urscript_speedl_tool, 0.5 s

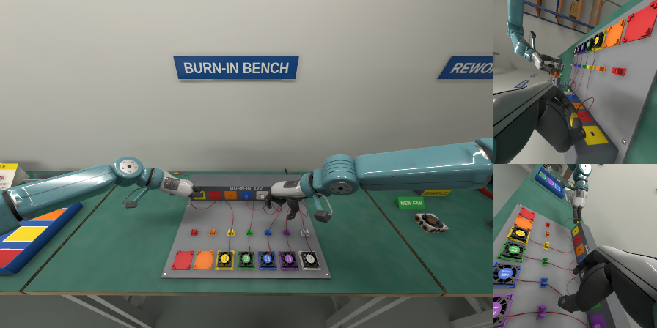R 102 423 321, -3 100 2, -82 -4 57, 34, tips 15 13 124, 15 80 125, 6 44 74. L -183 444 408, 24 82 51, -96 12 26, 2, tips 17 -34 107, 19 -56 107, 7 -45 63. Base. Head 0 37. Camera 521, 0 60 80, 100 0 0

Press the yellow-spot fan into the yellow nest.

speedl(in_tool([-0.001, -0.001, 0.001, 0.00, 0.01, 0.02]), a=5) # right
rq_move(166) # right
set_thumb([0.000, 0.000, 0.000]) # right
set_index([0.000, 0.000, 0.000]) # right
set_middle([0.000, 0.000, 0.000]) # right
speedl(in_tool([0.035, 0.016, 0.084, 0.01, 0.01, 0.01]), a=5) # left
rq_move(253) # left
set_thumb([0.000, 0.000, 0.000]) # left
set_index([0.000, 0.000, 0.000]) # left
set_middle([0.000, 0.000, 0.000]) # left
set_base([0.000, 0.000, 0.000])
set_head([0.00, 0.00])
